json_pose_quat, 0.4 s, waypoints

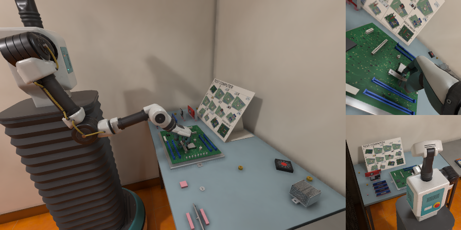R 529 -235 44, 5 0 -100, 100 -5 5, 3, tips 16 33 124, 16 58 126, 7 45 63, -10 42 56, -22 42 51. Base. Camera 299 -863 510, 25 88 -41, 95 -30 -6
{"arm": {"position": [0.529, -0.235, 0.044], "rotation": [0.019, 0.724, 0.689, 0.019], "gripper": 0.003, "thumb": [0.016, 0.033, 0.124], "index": [0.016, 0.058, 0.126], "middle": [0.007, 0.045, 0.063], "ring": [-0.010, 0.042, 0.056], "little": [-0.022, 0.042, 0.051]}, "base": [0.000, 0.000, 0.000]}

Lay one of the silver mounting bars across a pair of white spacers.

{"arm": {"gripper": 0.011, "thumb": [0.015, 0.028, 0.124], "index": [0.015, 0.063, 0.126], "ring": [-0.010, 0.043, 0.056], "little": [-0.021, 0.041, 0.051]}}
